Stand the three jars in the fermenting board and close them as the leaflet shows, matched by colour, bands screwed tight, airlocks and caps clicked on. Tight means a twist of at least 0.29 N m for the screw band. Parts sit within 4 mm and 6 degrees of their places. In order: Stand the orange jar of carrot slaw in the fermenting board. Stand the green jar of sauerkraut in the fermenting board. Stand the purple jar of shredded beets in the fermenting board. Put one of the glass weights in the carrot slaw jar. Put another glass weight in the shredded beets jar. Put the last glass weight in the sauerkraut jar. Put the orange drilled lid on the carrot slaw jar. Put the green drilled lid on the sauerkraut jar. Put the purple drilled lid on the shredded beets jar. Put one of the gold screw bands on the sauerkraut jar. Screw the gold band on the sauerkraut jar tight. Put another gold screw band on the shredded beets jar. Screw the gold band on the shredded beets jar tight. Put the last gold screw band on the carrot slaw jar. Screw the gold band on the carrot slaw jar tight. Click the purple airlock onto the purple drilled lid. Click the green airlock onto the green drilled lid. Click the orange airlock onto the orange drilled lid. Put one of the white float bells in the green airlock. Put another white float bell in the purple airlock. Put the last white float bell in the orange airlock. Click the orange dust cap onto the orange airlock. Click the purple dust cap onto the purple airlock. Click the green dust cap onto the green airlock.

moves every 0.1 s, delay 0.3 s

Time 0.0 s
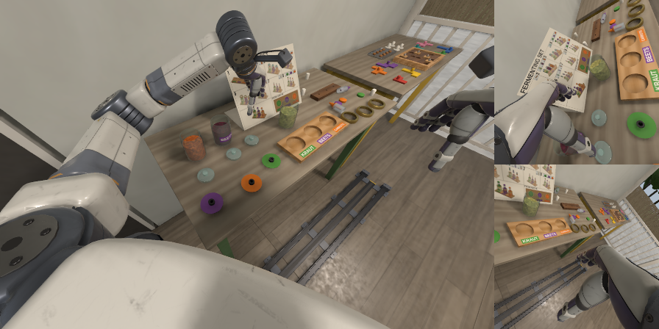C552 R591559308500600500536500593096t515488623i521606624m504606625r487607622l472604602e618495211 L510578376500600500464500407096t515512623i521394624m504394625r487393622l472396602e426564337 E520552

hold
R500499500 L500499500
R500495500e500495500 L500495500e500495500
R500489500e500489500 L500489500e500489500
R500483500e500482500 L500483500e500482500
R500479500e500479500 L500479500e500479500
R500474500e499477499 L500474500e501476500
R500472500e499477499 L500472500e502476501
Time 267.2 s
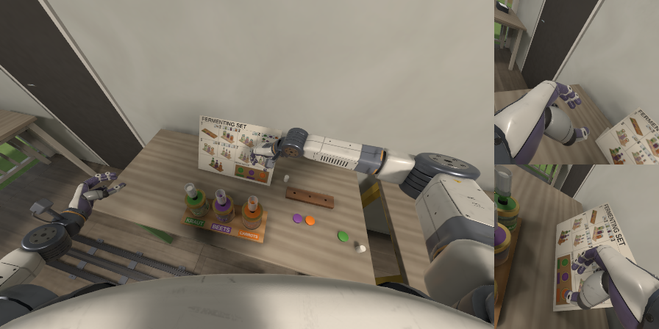C552 R522640359498600502429497570040t515519625i523574625m506574625r491540566l479539559e609579298 L387624330557534574579500439045t515483625i523423625m506424625r490460566l478461560e375584201 E500552

R551524520500511500500
R546533518500510500500
R540541515501508500500
R529547512501506500500
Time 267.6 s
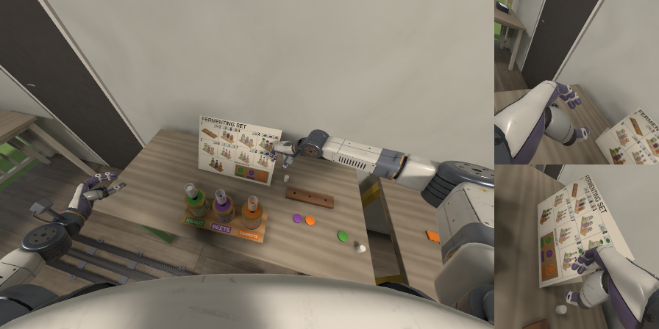C552 R545649368497600502442497581040t515519625i523574625m506574625r491540566l479539559e616578292 L387624330557534574579500439045t515483625i523423625m506424625r490460566l478461560e374584201 E500552

R519551508
R508547503500502499500
R502536501
R499520500
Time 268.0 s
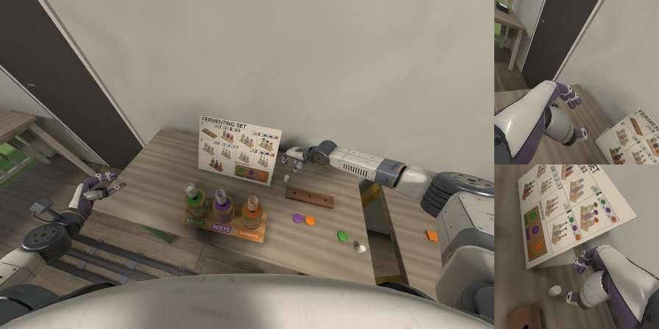C552 R556667372497600503447496585040t515519625i523574625m506574625r491540566l479539559e615585290 L387624330557534574579500439045t515483625i523423625m506424625r490460566l478461560e374584201 E500552

hold
hold
hold
hold
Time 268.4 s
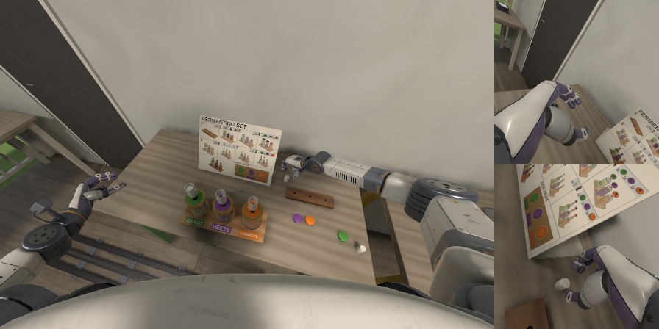C552 R556675372498600503448497585040t515519625i523574625m506574625r491540566l479539559e611590290 L387624330557534574579500439045t515483625i523423625m506424625r490460566l478461560e374584201 E500552

R500510500e496502503
R499520500e491506504
R499525500
R499521500
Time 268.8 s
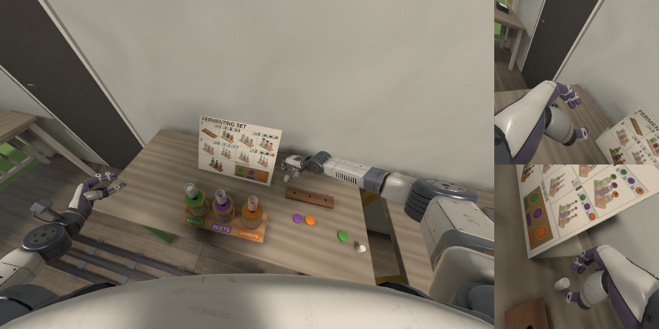C552 R556677372498600503448497585040t515519625i523574625m506574625r491540566l479539559e611590291 L387624330557534575579500439045t515483625i523423625m506424625r490460566l478461560e374584201 E500552

R500513500
hold
hold
hold
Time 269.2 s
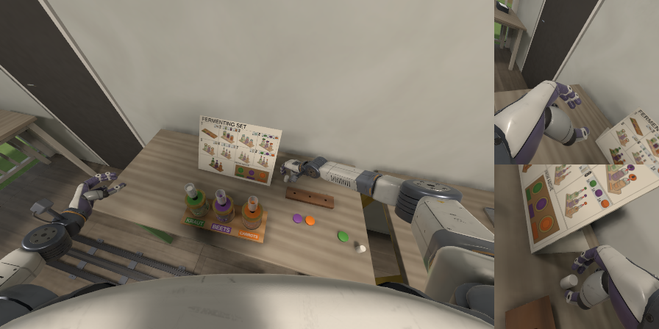C552 R556684372498600503448497585040t515519625i523574625m506574625r491540566l479539559e607593292 L387625329557534574579500439045t515483625i523423625m506424625r490460566l478461560e375584201 E500552

Rt500506500i500496500m500495500
hold
Rt500506500i500496500m500495500
Rt500506500i500496500m500495500
Rt500505500i500496500m500495500
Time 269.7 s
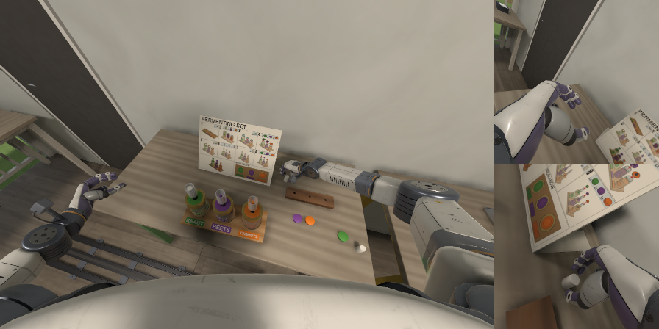C552 R556684372498600503448497585033t515523625i523571625m506571625r491540566l479539559e607593292 L387624330557534574579500439045t515483625i523423625m506424625r490460566l478461560e375584201 E500552

Rt500505500i500496500m500495500
Rt500505500i500496500m500495500
Rt500505500i500496500m500495500
Rt500500499i500495500m500500499
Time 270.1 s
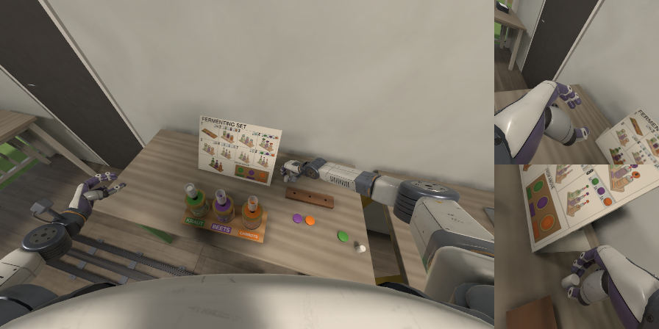C552 R556684372498600503448497585021t515529625i523566625m506565625r491540566l479539559e607593292 L387624330557534574579500439045t515483625i523423625m506424625r490460566l478461560e375584201 E500552

Rt500503499i500499500m500499499
Rt500508498i500499500m500497499r500500499l500500499
Ri500500499r500500497l500500497
Rt500506498
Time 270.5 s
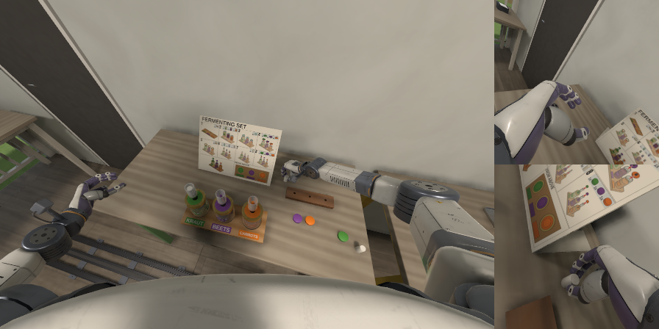C552 R556684372498600503448497585020t515529625i524564626m506564625r491540566l479539559e607593292 L387624330557534574579500439045t515483625i523423625m506424625r490460566l478461560e375584201 E500552

Rt500505499i499498499r500500497
Rr499501498l500501498
Rr499501498
R500495500
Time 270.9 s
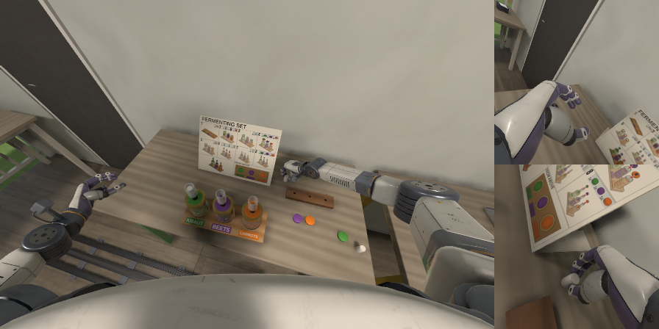C552 R556684372498600503448497585018t515531624i524565625m506564626r491540563l479540557e607593292 L387624330557534574579500439045t515483625i523423625m506424625r490460566l478461560e375584201 E500552

R500486500
R498471499
R493458496500499501500
R485451490500498501500
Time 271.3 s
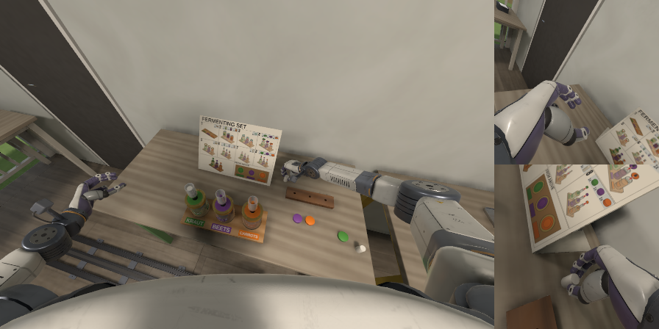C552 R556682372498600503448497585018t515531625i523565625m506564626r490541561l479541555e608592291 L387624329557534574579500439045t515483625i523423625m506424625r490460566l478461560e375584201 E500552

R475450484500497500500r500500499
R466455478500497500500t500506498i500497499m500496498l500500499
R460461475500496500500t500507498r500501498e504490502
R456466472499496500500
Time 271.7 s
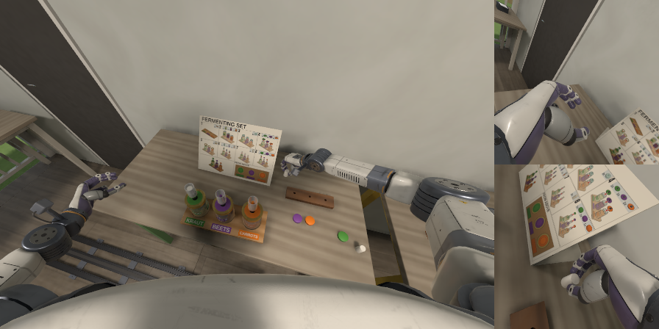C552 R549662368498600504446496584018t515531625i523565625m506564626r490541561l479541555e615586289 L387624330557534574579500439045t515483625i523423625m506424625r490460566l478461560e374584201 E500552

R454471471499495500500i500498500
R453473470499495500500
R453475470500495500500
R452475470500496500500
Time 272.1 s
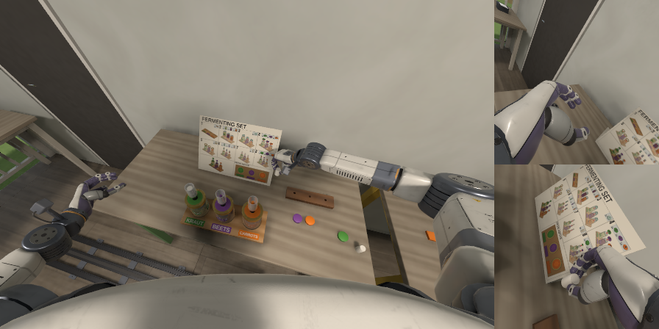C552 R532649357498600503441496581018t515531625i524565625m507563625r490542559l478541554e615584290 L387624330557534575579500439045t515483625i523423625m506424625r490460566l478461560e375584201 E500552

R452476470499496500500e480502517
R452475470499495500500e476500520
R452475470500495500500e472500521
R452475470500495500500
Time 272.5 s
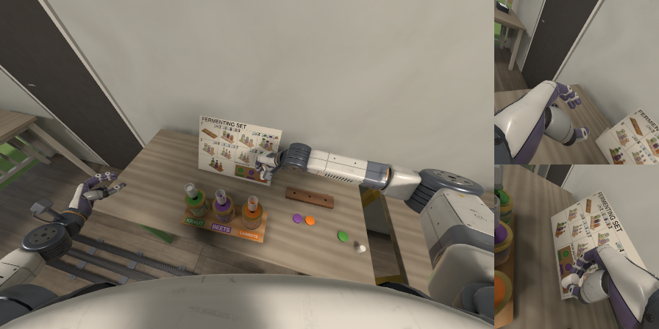C552 R515640347498600503437496578018t515531624i524565625m507563625r490542559l478541554e609585295 L387624330557534575579500439045t515483625i523423625m506424625r490460566l478461560e374584201 E500552

R453476469500495500500
R452477469499495500500
R452480469499495500500
R457487473500496500500
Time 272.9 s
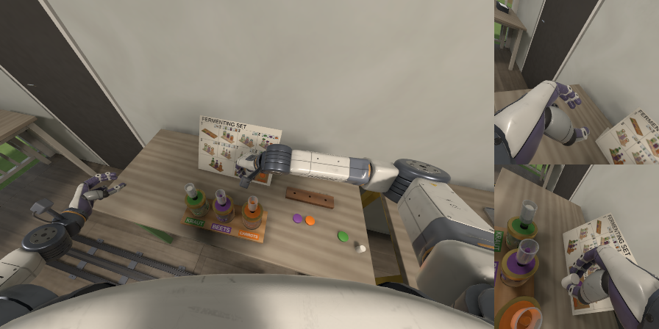C552 R494629333497600503431496573018t515531624i524565625m507563625r490542559l478541554e597586304 L387624330557534575579500439045t515483625i523423625m506424625r490460566l478461560e374584201 E500552

R469499480500497500500e470504509
R482507488e483504504
R493506495
hold
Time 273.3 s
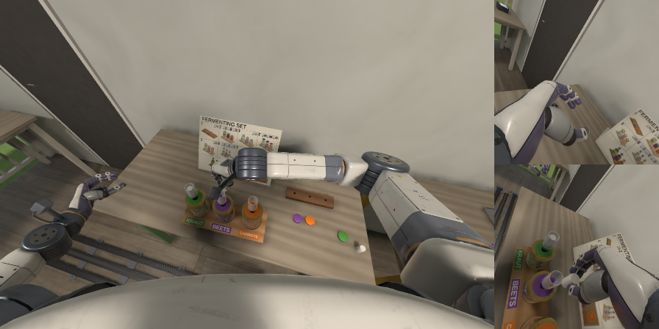C552 R479625324498600502428497569018t515531624i524565625m507563625r490542559l478541554e582587310 L387625330557534575579500439045t515483625i523423625m506424625r490460566l478461560e375584201 E500552

hold
hold
R500508500501500501500
R500516501
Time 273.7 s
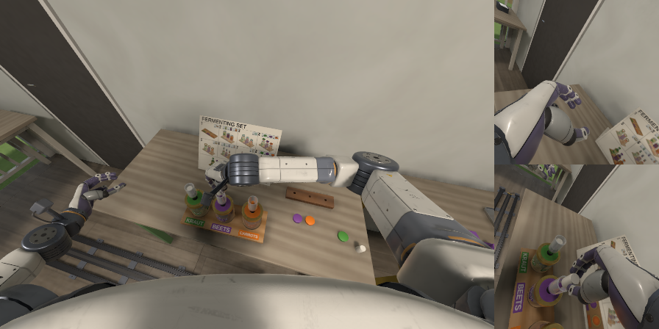C552 R477626323497600502428497569018t515531624i524565625m507563625r490542559l478541554e579588310 L387624330557534574579500439045t515483625i523423625m506424625r490460566l478461560e374584201 E500552

R500521500
R500518501
R500512500
hold
